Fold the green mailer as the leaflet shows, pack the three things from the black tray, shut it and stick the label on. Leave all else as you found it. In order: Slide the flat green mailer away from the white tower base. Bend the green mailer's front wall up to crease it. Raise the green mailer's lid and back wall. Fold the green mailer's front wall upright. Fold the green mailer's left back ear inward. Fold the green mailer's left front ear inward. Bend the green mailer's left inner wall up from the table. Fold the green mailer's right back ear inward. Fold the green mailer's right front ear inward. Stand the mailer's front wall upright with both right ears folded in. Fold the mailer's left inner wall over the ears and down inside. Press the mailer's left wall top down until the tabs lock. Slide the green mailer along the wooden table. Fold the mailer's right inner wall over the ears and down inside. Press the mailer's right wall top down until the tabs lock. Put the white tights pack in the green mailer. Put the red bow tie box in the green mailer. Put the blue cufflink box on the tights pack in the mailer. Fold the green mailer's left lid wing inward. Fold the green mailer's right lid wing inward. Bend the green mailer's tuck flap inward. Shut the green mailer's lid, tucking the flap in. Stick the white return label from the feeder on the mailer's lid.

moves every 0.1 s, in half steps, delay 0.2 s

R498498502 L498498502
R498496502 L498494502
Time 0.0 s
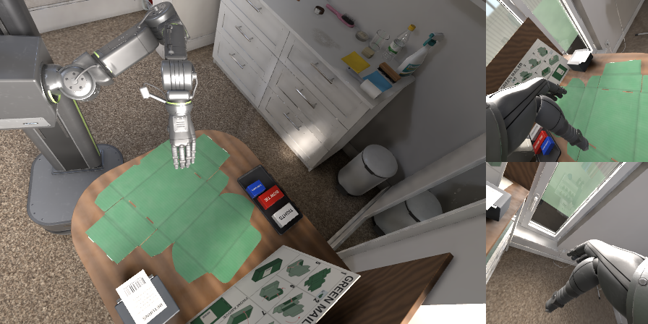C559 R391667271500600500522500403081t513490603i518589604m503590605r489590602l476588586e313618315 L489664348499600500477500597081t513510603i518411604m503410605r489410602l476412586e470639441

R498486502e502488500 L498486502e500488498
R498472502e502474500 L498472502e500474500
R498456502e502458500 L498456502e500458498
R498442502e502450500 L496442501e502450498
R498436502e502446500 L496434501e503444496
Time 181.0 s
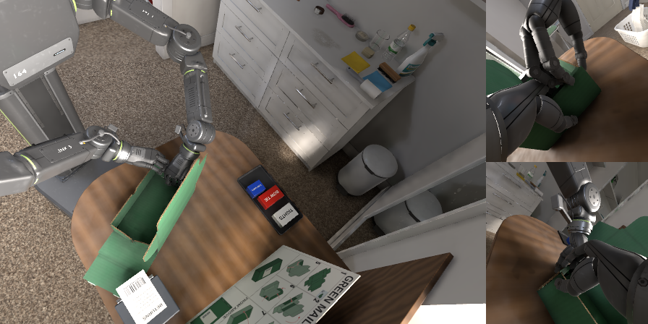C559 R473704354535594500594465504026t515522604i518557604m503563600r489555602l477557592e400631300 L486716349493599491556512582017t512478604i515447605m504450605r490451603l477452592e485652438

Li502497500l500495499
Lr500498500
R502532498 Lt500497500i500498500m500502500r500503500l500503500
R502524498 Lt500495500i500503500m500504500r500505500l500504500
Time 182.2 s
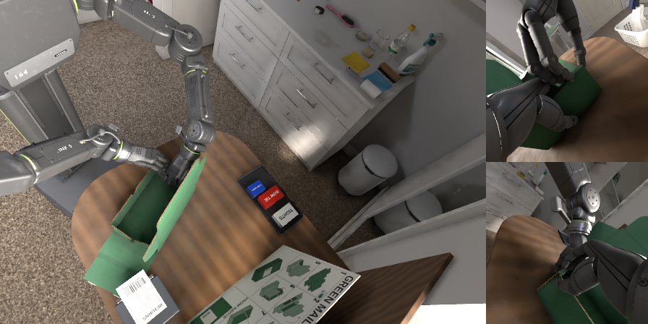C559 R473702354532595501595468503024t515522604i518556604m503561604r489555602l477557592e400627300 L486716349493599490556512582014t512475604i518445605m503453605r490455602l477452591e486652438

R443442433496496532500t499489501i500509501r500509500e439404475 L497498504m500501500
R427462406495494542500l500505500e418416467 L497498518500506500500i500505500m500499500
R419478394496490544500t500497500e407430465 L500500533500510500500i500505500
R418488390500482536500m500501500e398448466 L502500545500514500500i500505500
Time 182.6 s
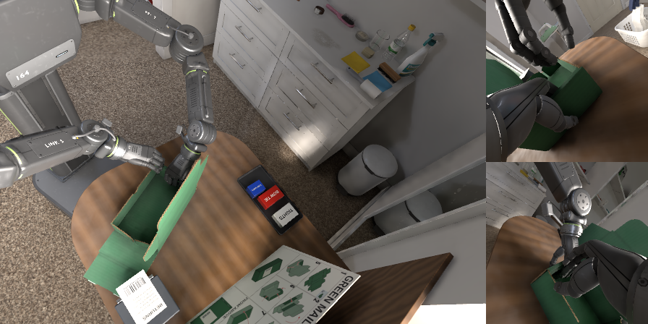C559 R467694348521598500598479505040t512514605i518566606m503566605r489566602l477568592e392614297 L487716349493599490556512582011t512476605i518450605m503456606r490458602l477456592e486652439

R417496394503472527500e392466467 L505500550500516500500t500498500m500501500r500501500l500501500
R424502403508462512500e397478472 L505500554500516500500t501490498i500504498m500503499r500502500l500502500
R431506417511458498500e408490478 L505500554500516500500t502481494i499508496m500505497
R447510432513458486500e420510480 L503500549500516500500t502477491i499512494m501506496
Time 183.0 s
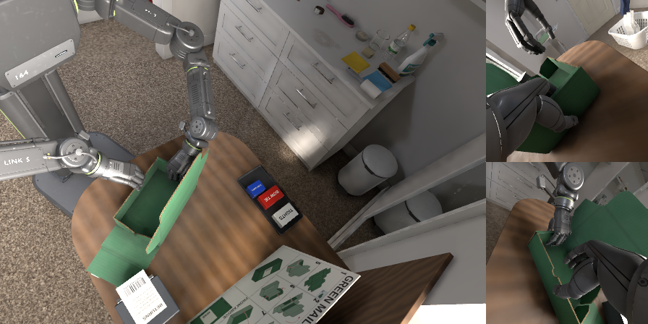C559 R453692331501600501599499516042t512512604i518567606m503567605r489567602l477569592e375607291 L487716356492599491562512577008t512475605i518453606m503455606r490458602l476456592e486652444

R459512446512462480500e410560472 L504500547500514500500t502480492m501506497
R466512453510464477500 L504500545500514500500t501486496i499511496m501505498r500502499l500501500
R461514455512462478500 L504500547500514500500t500485495i499512496m500506498
R456514452512460476500 L503498541500514500500t500492498i500506498m500503499r500501500
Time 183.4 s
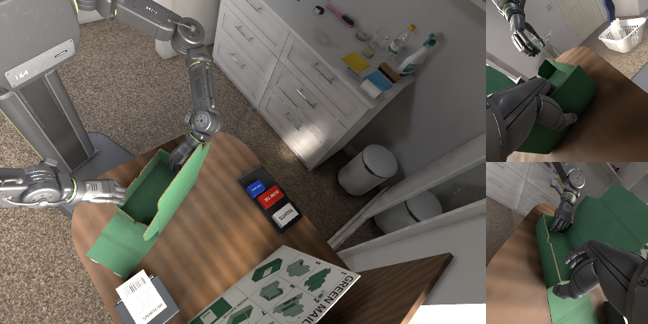C559 R445694320506599508592491537042t512512604i518567606m503567605r489567602l477569592e360614287 L488716364492599491568512572004t514472604i518453605m504456605r490459603l476458591e487652449

R454514449515458474500 Lt500499500i501500500m500500499r500499500l500499500
R456514452515456474500 Lt500500499i500499500m500499500r500498500l500498500
R458516452515456474500 Lt500501499i500498499m500498499r500497500l500497500
R460516452515456472500 L499482504t500501499i500498499m500497499r500497500l500497500e504486499
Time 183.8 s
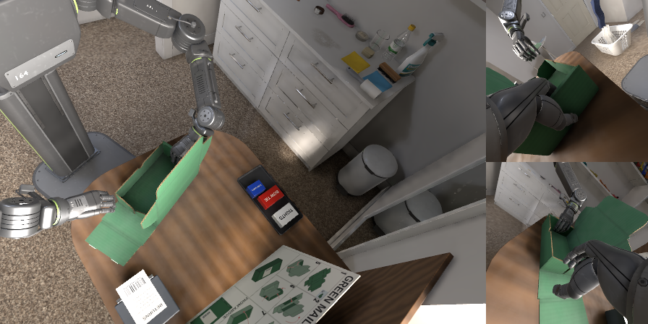C559 R438696313515597517581478555042t512512604i518567606m503567605r489567602l477569592e346631286 L489716369491599492573512567007t514473605i518452606m504456605r490459602l476458591e487652452

R461514455515456472500 L500450502t500502500i500497500m500497500r500496500l500496500e507472507
R468510462512464476500e503538505 L500420502t499508500i500490500m500488501r500488500l499489500e510458512
R479506478 L498400502t499509501i499490500m500487501r500485500l500485500e512452514
L495402503500492500500t499504501i499496500m500493500r500490500l500492500e511450520
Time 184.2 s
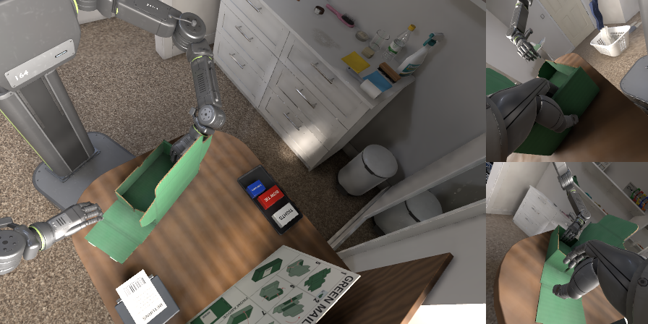C559 R432699306523593530561462570042t512512604i518567606m503567605r489567602l477569592e344638287 L489712370491599492573512567012t514475604i518449605m504453605r490455602l476454591e488648453

L488416508502480500500t500499500l501495500
L484436509502466500500t500496500i500502500
L479458513502456500500
L476476512500452500500
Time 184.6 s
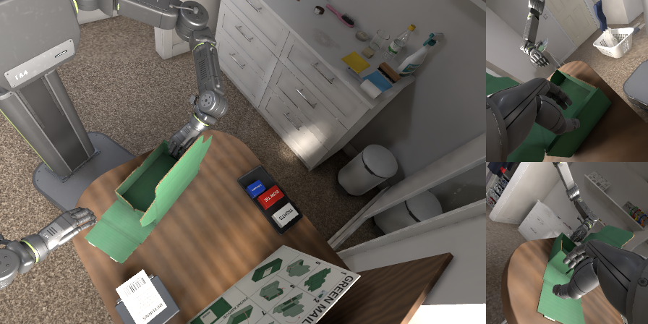C559 R430699304525591534554458573042t512512604i518567606m503567605r489567602l477569592e344640287 L488697370492599492569511571025t513480604i517443606m504443605r490443602l476442592e489641458

L476486512500450500500
L474492512500450500500
L476494510500450500500
L474496510502450500500
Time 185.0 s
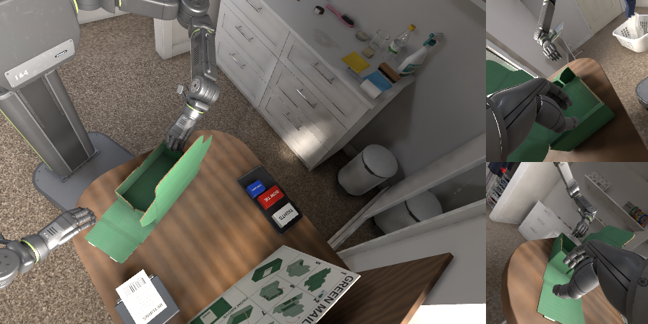C559 R430699304525591534554458573042t512512604i518567606m503567605r489567602l477569592e344640287 L485693371495599491548510587022t513478605i518443605m504443605r490443602l477442592e488637467

L474496508502448500500
L472498507502448500500e498474512
L471500503502448500500
L469500501502450500500
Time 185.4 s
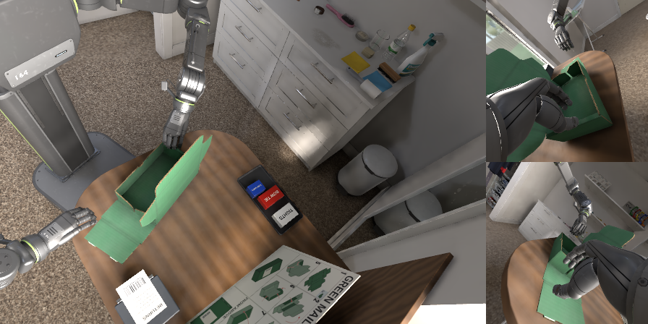C559 R430700304525591534554458573042t512512604i518567606m503567605r489567602l477569592e344640287 L482693373498600492522509597022t513478605i518443605m504443605r490443602l477442592e487633471

L470502497502450502500
L470504495502448502500
L469506491502448500500
L468506484502448500500
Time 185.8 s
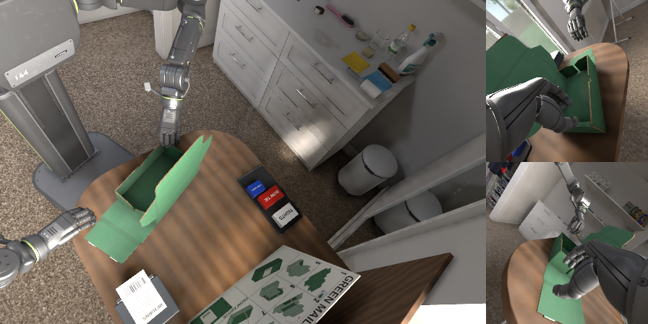C559 R430699304525591534554458573042t512512604i518567606m503567605r489567602l477569592e344640287 L477693373500600493495507600022t513478605i518443605m504443605r490443602l477442592e487634471

L467508480504448501500
L465510478504448503500
L466512476506448503500
L464514475506448503500e506528420
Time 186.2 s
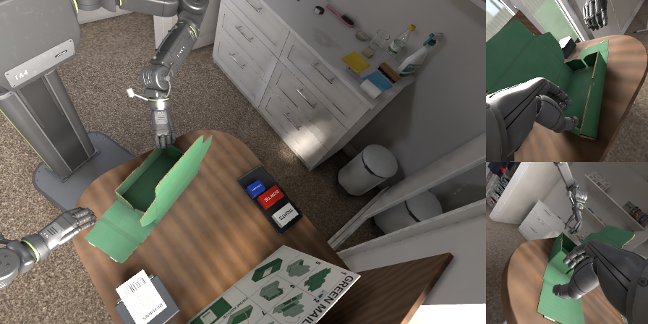C559 R430699304525591534554458573042t512512604i518567606m503567605r489567602l477569592e344640287 L472694371501600496467504594022t513478605i518443605m504443605r490443602l477442592e488639464

L464514475506448503500e506512410
L469512480504458503500e504500421
L480508488502474500500e501494445
R498498502 L490502496
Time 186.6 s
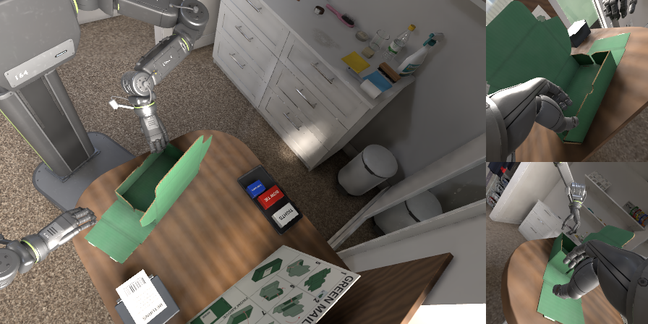C559 R430700304525591534554458573042t512512604i518567606m503567605r489567602l477569592e344640287 L467697367500600499441501581022t513478605i518443605m504443605r490443602l477442592e489642451

hold
L499498504500498500500
hold
L500500502
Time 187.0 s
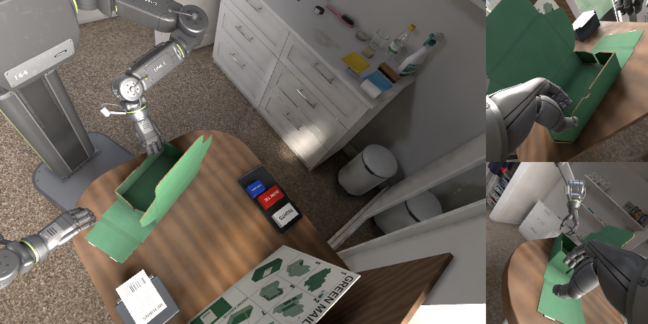C559 R430700304525591534554458573042t512512604i518567606m503567605r489567602l477569592e344640287 L465698365500600500435500576022t513478605i518443605m504443605r490443602l477442592e489641448

R500502500502498498500 L500502500500498500500
R506510489507496495500 L506510491500490500500e500498480
R512520476514492492500e536540504 L511518482500482500500e501490462
R516528464518490489500e550556507 L511530482500482500500e499486457
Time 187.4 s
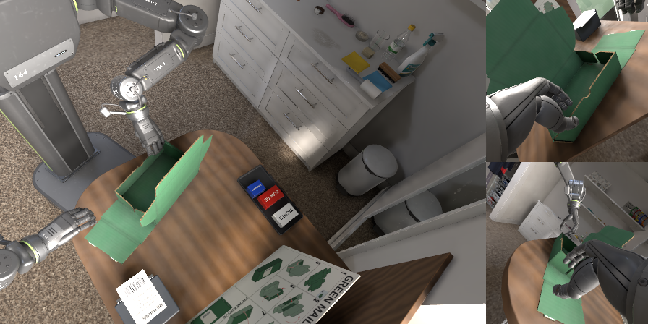C559 R430700303526590535553457573042t512512604i518567606m503567605r489567602l477569592e344640287 L465698365500600500434500575022t513478605i518443605m504443605r490443602l477442592e489641447

R519532459521488485500e561566513 L509540485e500486464
R517534458523488486500e572566517 L505546493500494500500e499486469
R516532466521490485500e578550516 L504546499e498488475
R512522480514494490500e563530511 L504532503e501490482
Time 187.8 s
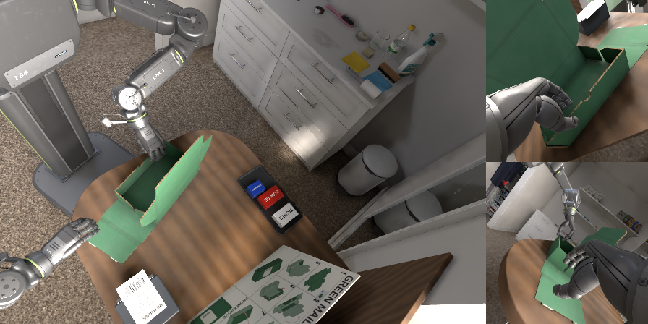C559 R433705297529584546545445570042t512512604i518567606m503567605r489567602l477569592e353649289 L467704362500600500428500569022t513478605i518443605m504443605r490443602l477442592e489639441

R508512491 L502518502
hold
Lt500497500i500503500m500502500r500503500l500503500
R500498502500500500500 Lt500495500i500505500m500505500r500505500l500505500
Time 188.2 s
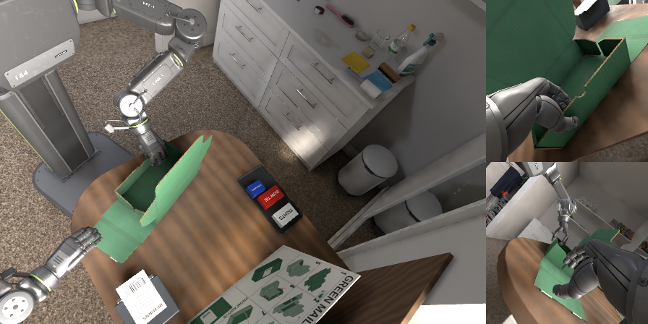C559 R435708294531579552541439568042t512512604i518567606m503567605r489567602l477569592e360653290 L467708362500600500428500569022t513478605i518443605m504443605r490443602l477442592e489638439

Li500505500r500505500l500505500
Lt500495500i500506500m500505500r500505500l500505500
Lt500495500i500506500m500505500r500505500l500505500
Li500506500m500505500r500505500l500505500
